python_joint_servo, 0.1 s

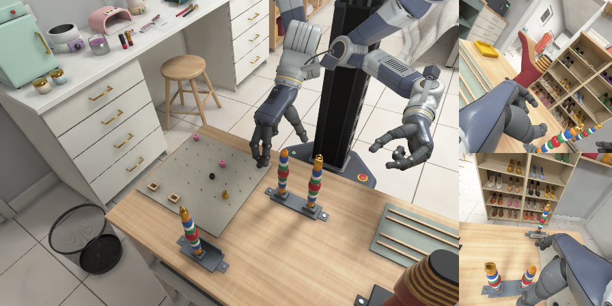R joints -48 42 22 88 -30 -85 49, 562 44 184, 16 34 -93, 91 -42 0, 96, tips 15 -13 123, 24 106 124, 6 106 125, -10 40 66, -21 39 59. L joints 90 -35 -42 118 58 -54 0, 473 235 174, 78 -60 -18, -61 -79 0, 21, tips 16 -21 125, 15 -72 125, 7 -44 74, -10 -40 66, -22 -39 60. Torso joints 556. Base. Camera 992 237 652, -55 -45 -71, -55 83 -9
right.servo_j([-0.833, 0.728, 0.380, 1.528, -0.531, -1.489, 0.859])
right.gripper.move(0.096)
right.move_thumb(0.015, -0.013, 0.123)
right.move_index(0.024, 0.106, 0.124)
right.move_middle(0.006, 0.106, 0.125)
right.move_ring(-0.010, 0.040, 0.066)
right.move_little(-0.021, 0.039, 0.059)
left.servo_j([1.562, -0.616, -0.729, 2.051, 1.004, -0.936, -0.006])
left.gripper.move(0.021)
left.move_thumb(0.016, -0.021, 0.125)
left.move_index(0.015, -0.072, 0.125)
left.move_middle(0.007, -0.044, 0.074)
left.move_ring(-0.010, -0.040, 0.066)
left.move_little(-0.022, -0.039, 0.060)
torso.move(0.556)
base.move(0.000, 0.000, 0.000)

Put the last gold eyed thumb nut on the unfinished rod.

right.servo_j([-0.833, 0.729, 0.380, 1.528, -0.531, -1.490, 0.858])
right.move_thumb(0.015, -0.012, 0.122)
right.move_ring(-0.010, 0.041, 0.065)
left.servo_j([1.631, -0.652, -0.753, 2.052, 0.988, -0.982, -0.039])
left.move_index(0.015, -0.071, 0.125)
left.move_middle(0.007, -0.044, 0.073)
left.move_little(-0.021, -0.039, 0.060)
